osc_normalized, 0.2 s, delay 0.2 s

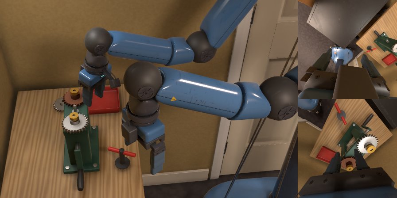R 572 -408 255, 10 -12 -99, 95 31 5, 43. L 637 -46 390, 0 0 -100, 0 -100 0, 94. Base. Camera 987 454 1142, -43 -59 -69, -81 58 1

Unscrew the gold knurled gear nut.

[0.024, -0.092, 0.046, 0.079, -0.026, -0.609, 0.09, 0.000, 0.000, 0.000, 0.000, 0.000, 0.000, -1.00, 0.000, 0.000, 0.000]
